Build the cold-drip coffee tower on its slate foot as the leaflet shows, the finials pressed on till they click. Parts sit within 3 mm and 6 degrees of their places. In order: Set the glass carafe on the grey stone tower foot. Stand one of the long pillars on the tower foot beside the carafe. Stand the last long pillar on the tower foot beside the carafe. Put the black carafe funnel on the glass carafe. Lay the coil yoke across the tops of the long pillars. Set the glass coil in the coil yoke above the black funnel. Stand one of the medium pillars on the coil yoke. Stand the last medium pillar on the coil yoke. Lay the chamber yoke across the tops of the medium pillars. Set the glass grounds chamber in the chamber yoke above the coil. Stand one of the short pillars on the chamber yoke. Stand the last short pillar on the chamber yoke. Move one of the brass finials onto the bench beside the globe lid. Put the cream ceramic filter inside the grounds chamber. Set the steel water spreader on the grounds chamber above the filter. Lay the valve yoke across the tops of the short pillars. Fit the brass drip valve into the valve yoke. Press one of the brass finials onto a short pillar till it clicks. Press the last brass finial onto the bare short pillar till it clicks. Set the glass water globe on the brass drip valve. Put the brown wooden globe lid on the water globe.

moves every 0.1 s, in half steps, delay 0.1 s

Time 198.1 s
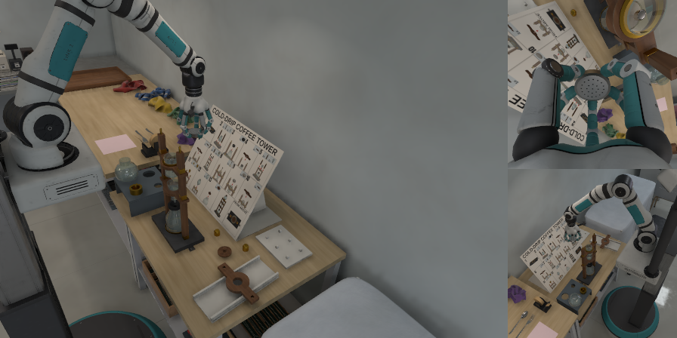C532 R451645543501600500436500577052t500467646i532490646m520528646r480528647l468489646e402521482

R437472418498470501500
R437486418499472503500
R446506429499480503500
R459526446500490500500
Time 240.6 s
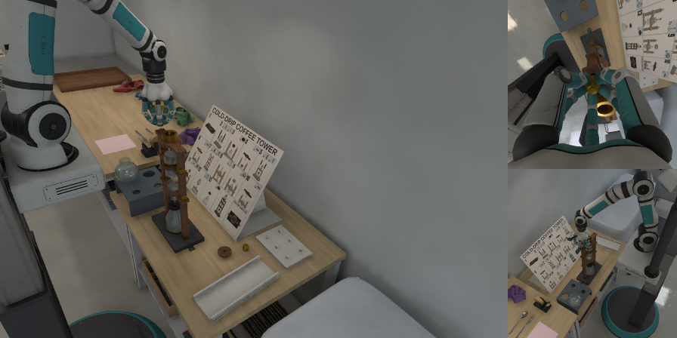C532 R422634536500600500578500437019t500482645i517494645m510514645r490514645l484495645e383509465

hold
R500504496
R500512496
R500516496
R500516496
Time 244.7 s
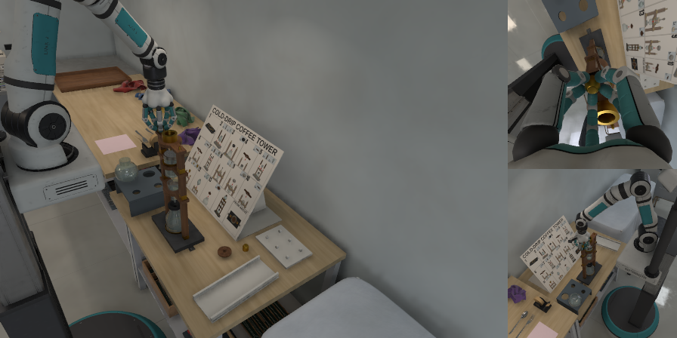C532 R422640536500600501578500437025t500479645i520493645m512516645r489516645l481494645e384510468

Rt500491501i510497501r493509501
Rt500495501i506498501
Rm501502501l497499501
R498496496
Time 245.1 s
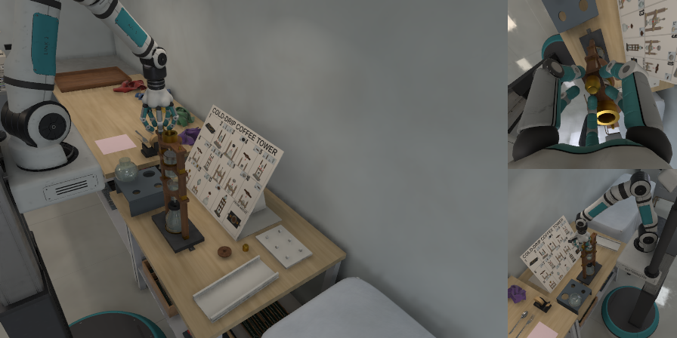C532 R422640536500600501578500437047t500468646i530490646m519525646r481526646l470490646e384510468

R498484496
R503470497
R516448497
R534438499
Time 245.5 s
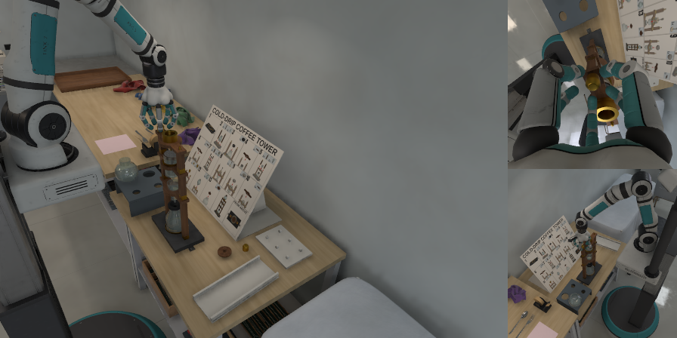C532 R422637536500600501578500437048t500468646i531490646m519526647r481526646l469490646e383510466

R565466500
R593508500
R608534500
R610538499500498500500
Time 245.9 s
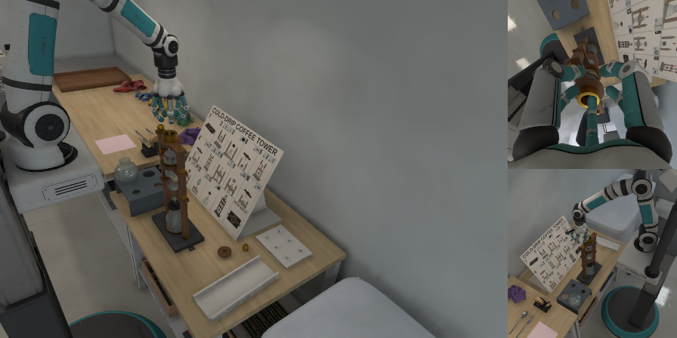C532 R434630537500600501578501437048t500468646i531490646m519526647r481526646l469490646e387511467

R606540494
R605540486499498498500
R603540476
R599540467501498497500
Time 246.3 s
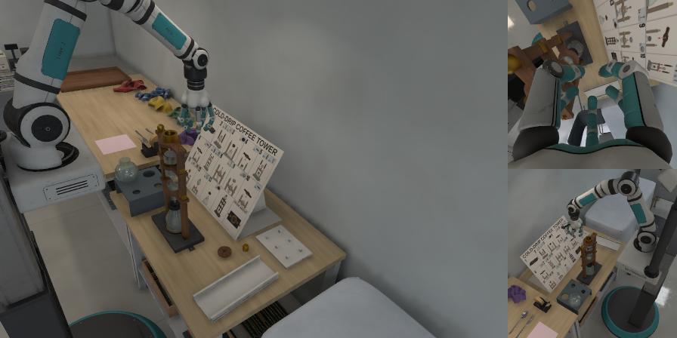C532 R458639536499600500578501438048t500468646i531490646m519526647r481526646l469490646e401517476

R595542457501498497500
R590542446
R583540434499498498500
R577540426
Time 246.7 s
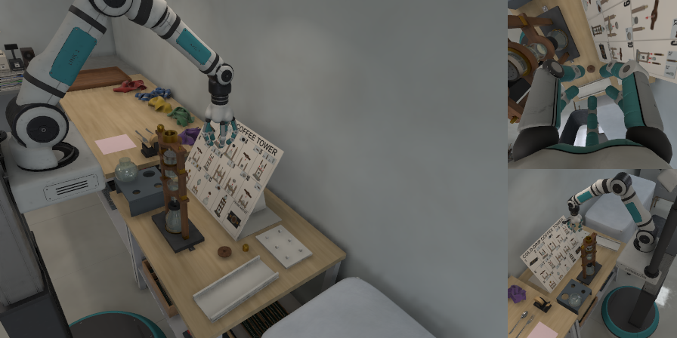C532 R479648528499600500579501439048t500468646i531490646m519526647r481526646l469490646e414525478

R569542421502498499500
R563544417502498499500
R554554418499498498500
R549568427
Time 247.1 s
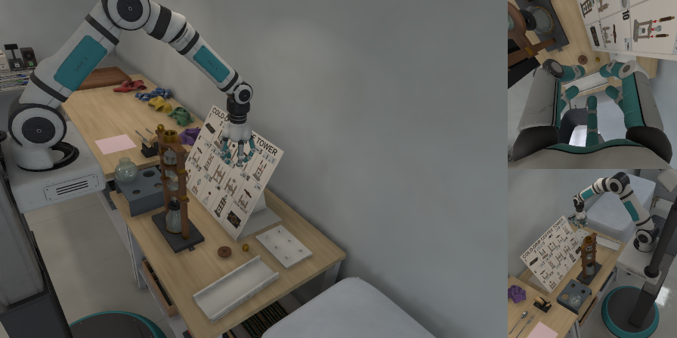C532 R494658512499600501580501440048t500468646i531490646m519526647r481526646l469490646e425531474

R541582439499498498500
R534592451
R524602464
R514606477500498500500
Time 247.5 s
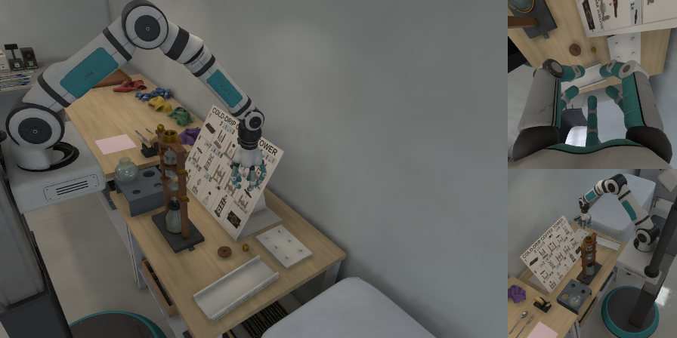C532 R504675499500600500581501441048t500468646i531490646m519526647r481526646l469490646e436541471

R505610487
R501610493
R498612496
R499610498
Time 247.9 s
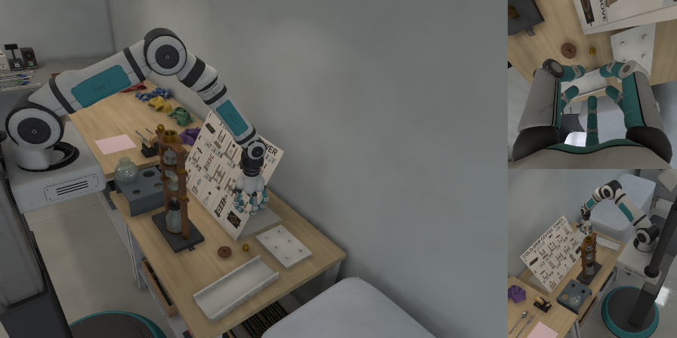C532 R506699496499600500581501442048t500468646i531490646m519526647r481526646l469490646e446558473

R497610499
R497610499
R497604499
R500592500
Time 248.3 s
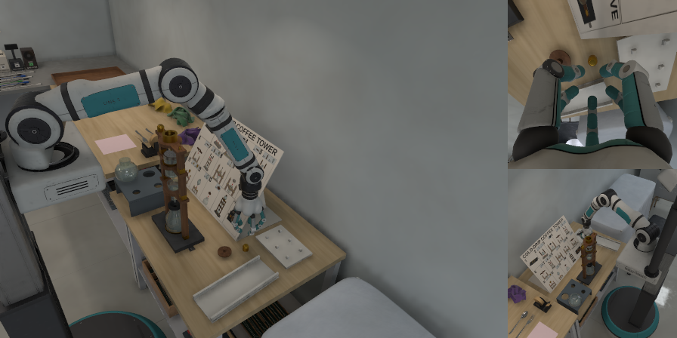C532 R506723496499600500581501442048t500468646i531490646m519526647r481526646l469490646e452577475

R500566500
R497540499
R497516499
hold
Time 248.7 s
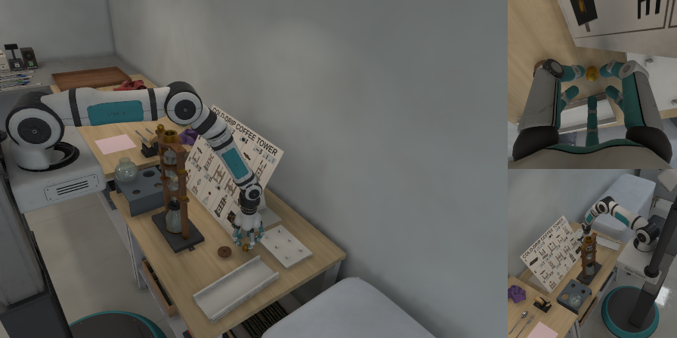C532 R506739496499600500581501442048t500468646i531490646m519526647r481526646l469490646e454591475

hold
R499504498t500501500i499501500m499499500l501501500
R499512498499500498500t500505500i496502500m497496500r502497500l505502500
R497524499t500508500i492503500m495493500r504494500l508503500
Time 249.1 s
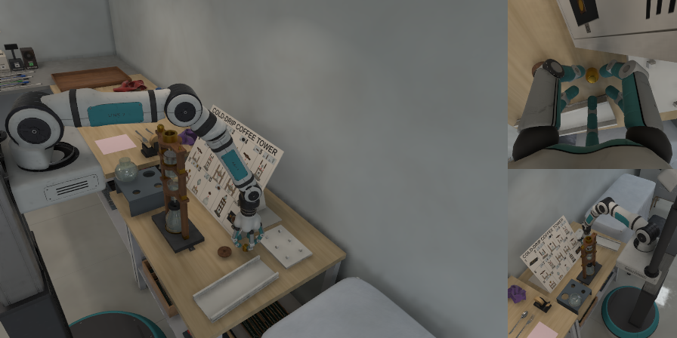C532 R506741496500600500581500442048t500468646i530490646m518526647r481526646l469490646e454592475

R498530501t500510500i490503500m494491500r506492500l510503500
R498526501t500511500i489503500m493490500r507491500l511503500
R500516500t500510500i490503500m495494500r507491500l510503500
R499506498t500505500i495502500m496495500r503496500l505502500
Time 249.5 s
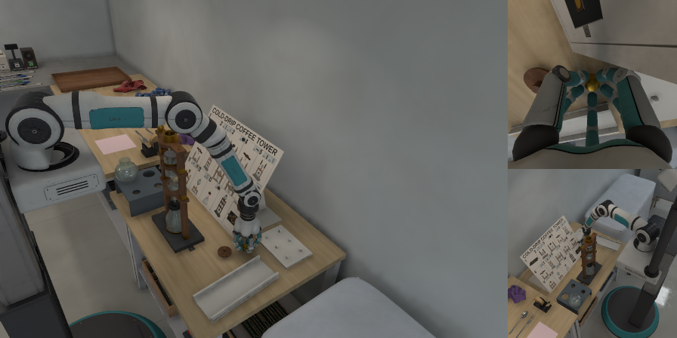C532 R506746496500600500581500442026t500480647i520493647m512516647r487518646l480493647e454598476

Rt500499500i499500500m499499499l501500499
Rt500509495i488504493m491488492r507490493l513504492
Rt500518489i476508484m484478483r514480485l525508484
R497500499t500525484i468511476m480472475r519474477l533511476
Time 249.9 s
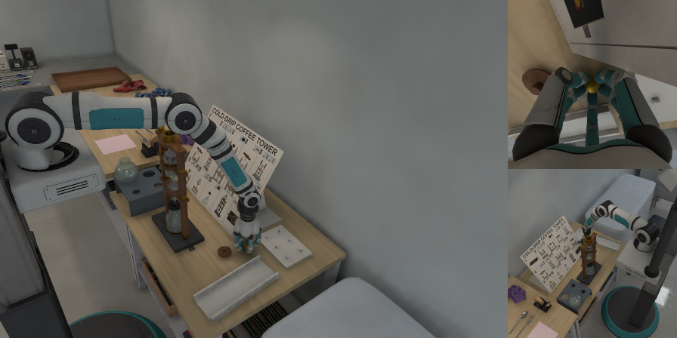C532 R506747496500600500581500442021t500482647i517494647m511515647r489515646l482494646e454599476

hold
Rt500523485i470510477l531510477
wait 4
R499496498
R499486498
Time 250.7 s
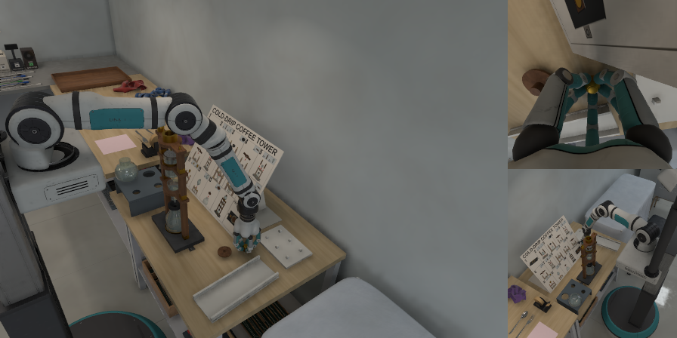C532 R506747496500600500581500442019t500483646i516495646m510514646r489515646l483495646e454599476

R500470500
R500446500
R497422499
R499404498
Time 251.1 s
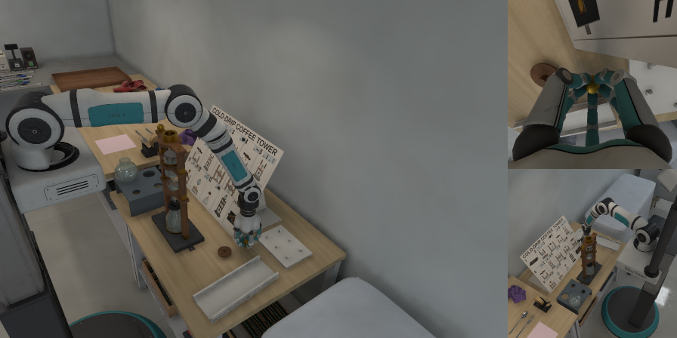C532 R506739496501600500581500442019t500483646i516495646m510514646r489515646l483495646e454593476

R499396498
R499392498
R497390499
R497392499
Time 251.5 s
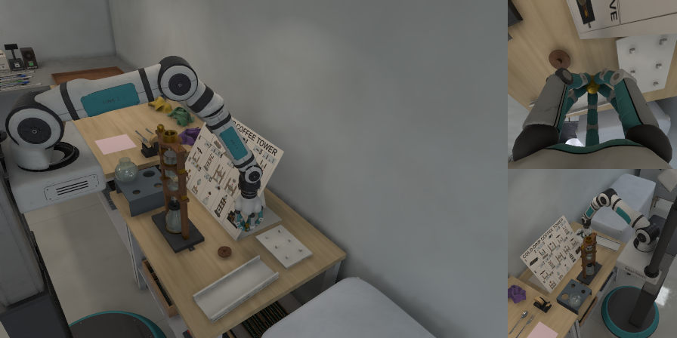C532 R506717496501600500581499442019t500483646i516495646m510514646r489515646l483495646e451573475

R499392498
R496392500
R491392499
R483394501
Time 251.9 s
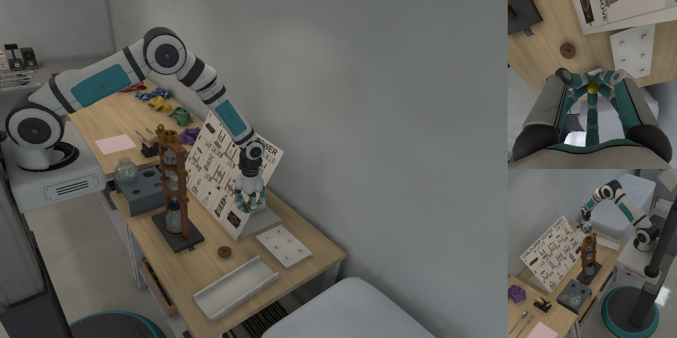C532 R506694496501600500581499442019t500483646i516495646m510514646r490515646l483495646e445555472

R475396502
R463398505
R453402507
R442410507
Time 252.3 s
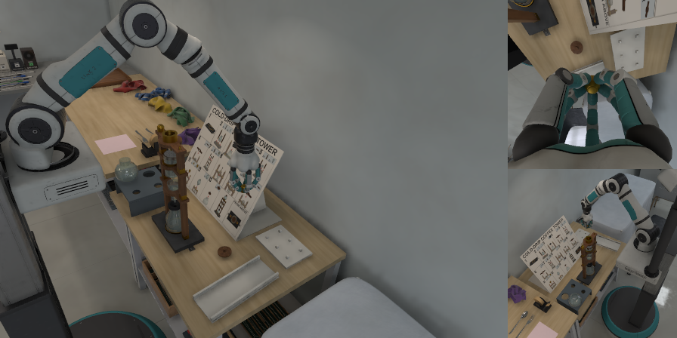C532 R500672497501600500581499442019t500483646i516495646m510514646r490515646l483495646e434538470

R433416507
R425424508
R420430510
R415434510501502502500i470509477l531508477
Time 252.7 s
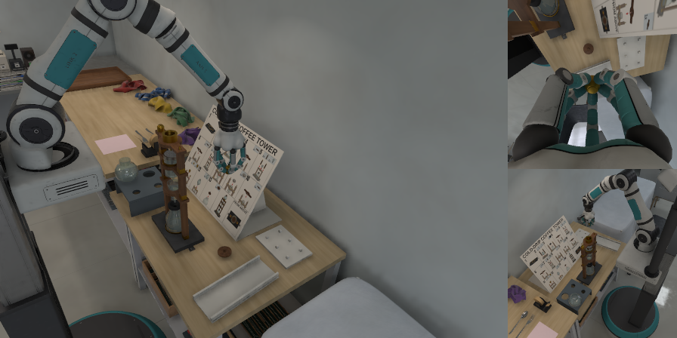C532 R485655499501600500581499442019t500483646i516495646m510514646r490515646l483495646e419524467

R413436511
R413438511
R413438511
R413438509
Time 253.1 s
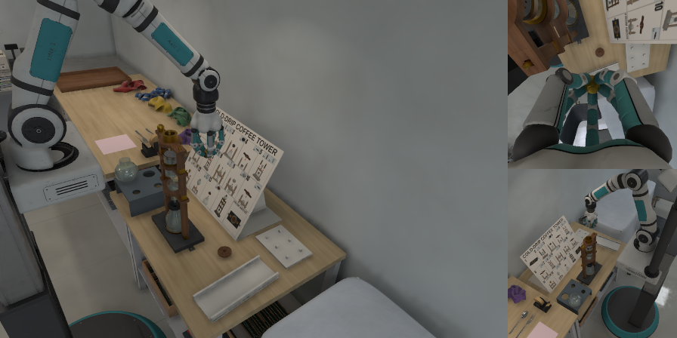C532 R466641501501600500581499441019t500483646i516495646m510514646r489515646l483494646e402513462

R414440508
R421458508
R431482507
R458504505
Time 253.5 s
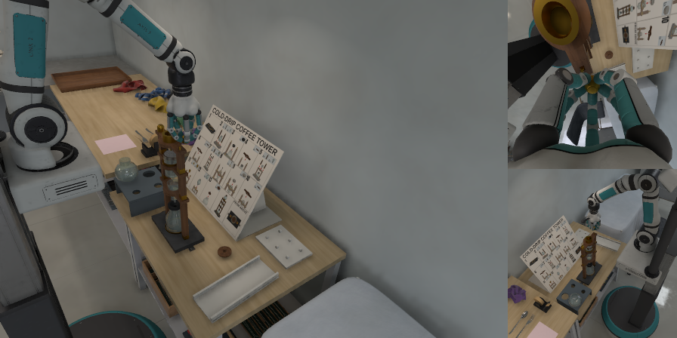C532 R449631503501600500581499441019t500483646i516495646m510514646r489515646l483494646e385508454

R486518502
R499516498
hold
hold
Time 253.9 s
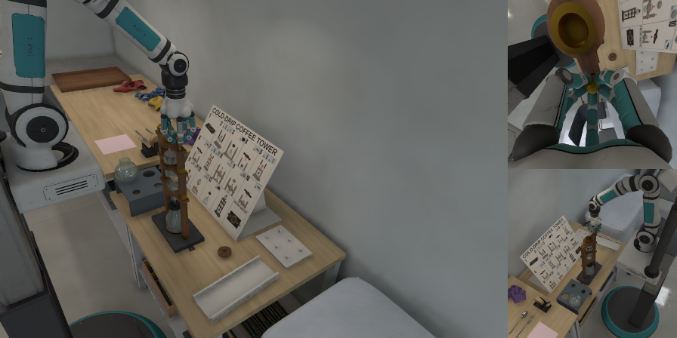C532 R445634504500600500581500441019t500483646i516495646m510514646r489515646l483494646e383507454

hold
R499504498
R499512498
R501516497
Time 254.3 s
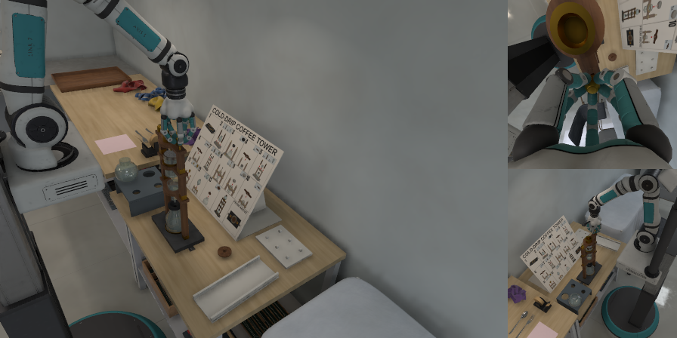C532 R445635504500600500581500441019t500483646i516495646m510514646r489515646l483494646e383508454

R501514497
R500512496
R498510496
R498506496
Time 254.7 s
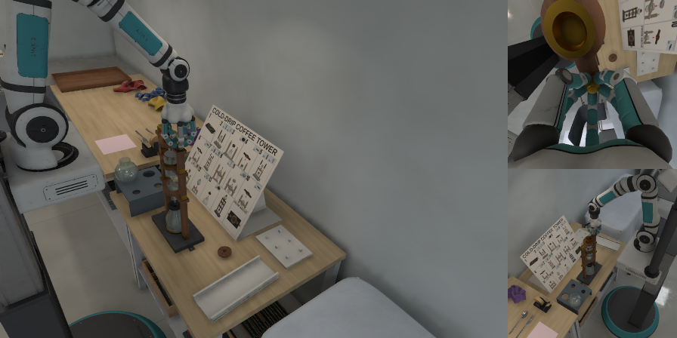C532 R445638504500600500581500441019t500483646i516495646m510514646r489515646l483494646e385508456

hold
hold
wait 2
R499508498
R499518498
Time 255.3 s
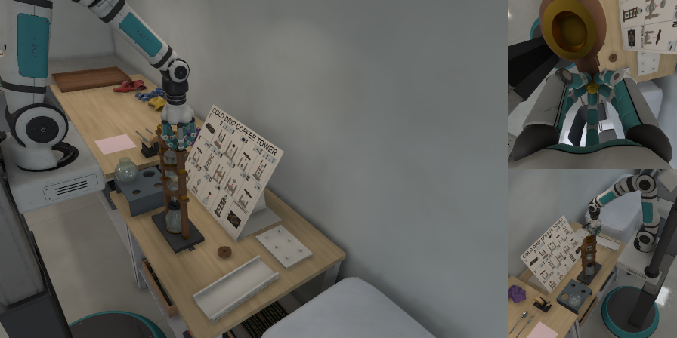C532 R445639504500600500581500441019t500483646i516495646m510514646r489515646l483494646e386508456

R498526496r517474478l530509478
R498534496i470510477r518475478l531510477
R498532496
hold
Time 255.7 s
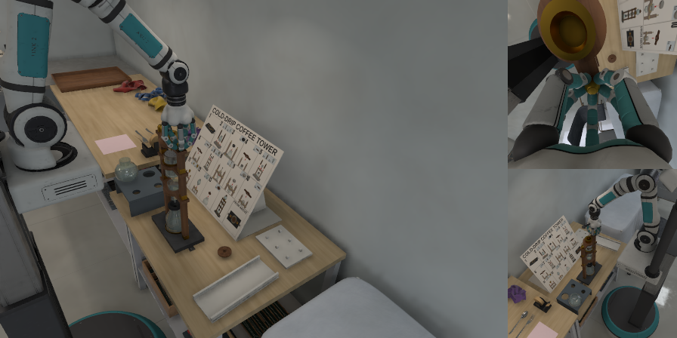C532 R445640504501600501581500441019t500483645i516495645m510514646r490515645l483495645e387508457

R498520496
R498508494
R498496496
R498486496
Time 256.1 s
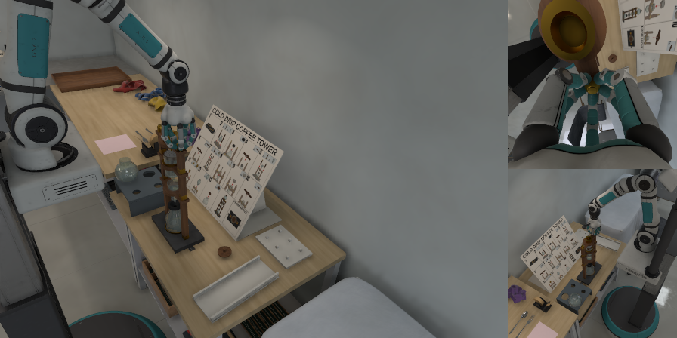C532 R445639504500600500581500441019t500483646i516495646m510514646r490515645l483495646e386508457

R499486498
hold
hold
hold
R500500496
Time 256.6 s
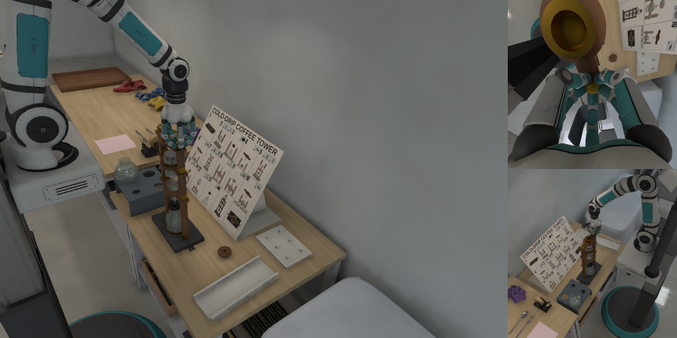C532 R445638504500600500581500441019t500483646i516495646m510514646r490515645l483495646e385508456

R500506496
hold
hold
hold
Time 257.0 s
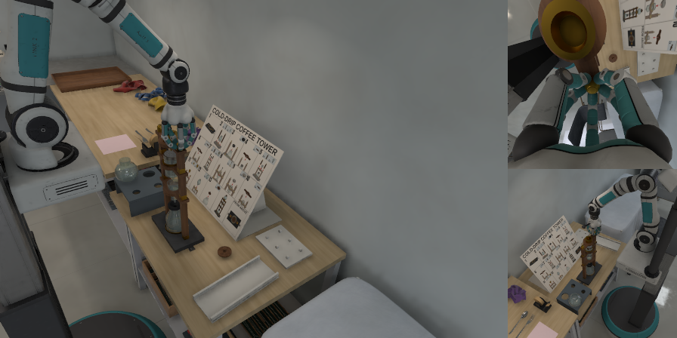C532 R445639504500600500581500441020t500483646i516495646m510514646r489515645l483495646e386508456

R499498498t500517490i476508484m485479484r514480485l525508484
Rt500506497i491503496m494492496r505493496l509503496
Rt500499500i501500500m500499500r501500500l501500500
R498498496m500500499r500500499l500500499
Rt500500499i500500499m500500499r500500499l500500499
Rt500500499i500500499m500500499r500500499l500500499
Rt500498499i502499499m501502499r499502499l498499499
Rt500493500i507498500m504506500r496506500l493498500
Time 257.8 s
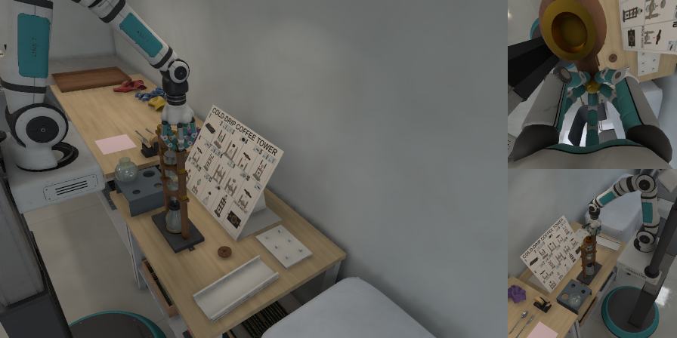C532 R445639504500600500581500441024t500480646i519494646m512516647r488517646l481494646e386508456

Rt500489500i510497500m507509499r493509500l489496500
Rt500492501m505507500r494507501l492497501
Rr497503501
Ri502499501m501501501
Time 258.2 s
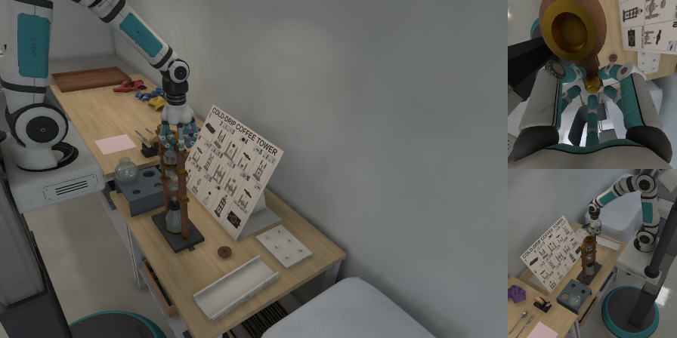C532 R445639504500600500581500441043t500471646i527491646m517524646r482525646l472491646e386508456

hold
R501488497
R499478498
R498474496
R498476496
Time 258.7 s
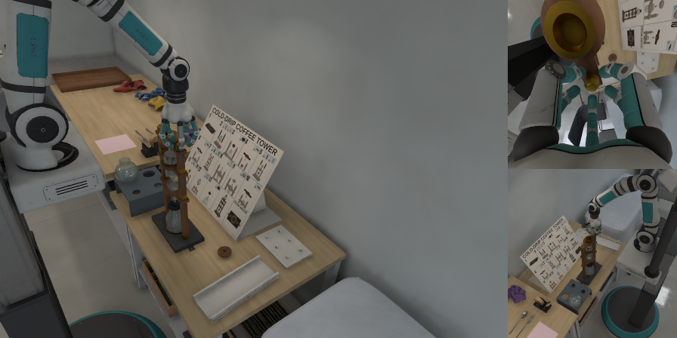C532 R445637504500600500581500441044t500470647i529491647m518524647r482524646l472491647e385508455

R500484496
hold
hold
hold
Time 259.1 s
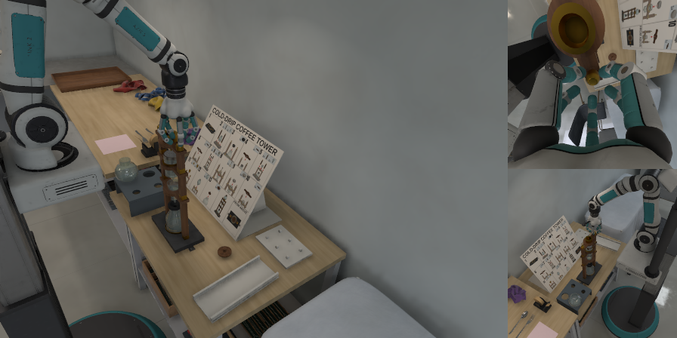C532 R445634504500600500581500441044t500470647i529491647m518524647r482524646l472491647e383507454

hold
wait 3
R499486498t500496500i503499500m502503500r498503500l497499500
R494472502t500493500i506498500m504506500r496506500l493498500
R474462520t500490500i509497500m506508500r494508500l490497500
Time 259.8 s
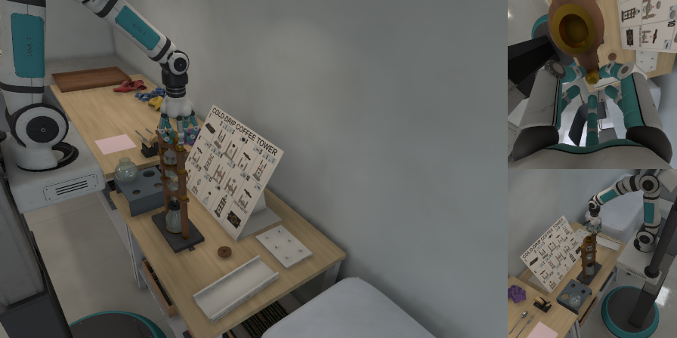C532 R445632504500600500581500441047t500468647i530490647m519525647r482525646l470490647e382507453

R452464540t500489500i511497500m507509500r493509500l489496500
R434480560i509497500m505507500r495507500
R424502571t500495500l495498500
R419512576
